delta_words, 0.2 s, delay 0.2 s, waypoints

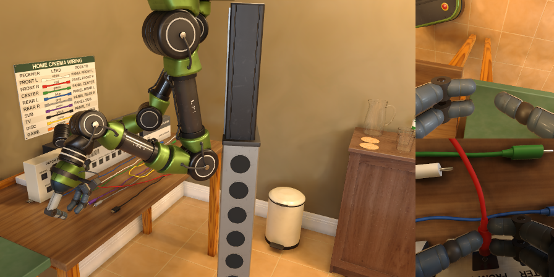R -553 689 1351, -12 99 -4, -38 -8 -92, 4, tips 0 -11 128, 12 11 130, -12 11 130. L -336 483 766, -11 99 7, -36 2 -93, 18, tips 0 18 129, 12 -17 131, -12 -17 131. Base. Camera 726, 1 33 94, 100 -3 0

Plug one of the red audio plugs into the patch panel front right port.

R left 9 away 5 tipleft 1 close 4t500512493i500486491m500488493 L right 0 tipaway 0 open 1t500500500i500500500m500500500 B501500500
